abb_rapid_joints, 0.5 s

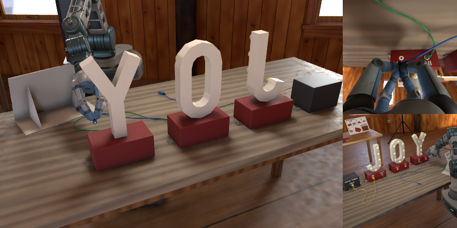R joints 118 -14 24 108 -17 7 -61, -50 -695 107, 14 -69 -71, 79 -36 50, 4, tips 0 -16 155, 14 0 155, 0 6 159, -10 0 160. Torso joints 536. Base. Camera 59 -1667 599, 14 87 -47, 98 -17 -3
MoveAbsJ [117.7,-13.9,23.5,107.8,-17.3,6.8,-61.1], vmax, fine, tool0;
g_MoveTo 3.8;
Set_thumb [0.0,-16.5,154.9];
Set_index [13.7,0.0,155.0];
Set_middle [0.0,6.4,159.4];
Set_ring [-9.7,0.0,159.7];
Set_torso [536.1];
Set_base [0.0,0.0,0.0];

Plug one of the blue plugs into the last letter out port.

MoveAbsJ [118.2,-14.0,24.3,106.0,-19.6,7.5,-62.8], vmax, fine, tool0;
g_MoveTo 0.0;
Set_thumb [0.0,-6.5,149.9];
Set_index [-3.4,0.0,145.1];
Set_middle [0.0,-20.8,141.3];
Set_ring [17.3,0.0,141.6];
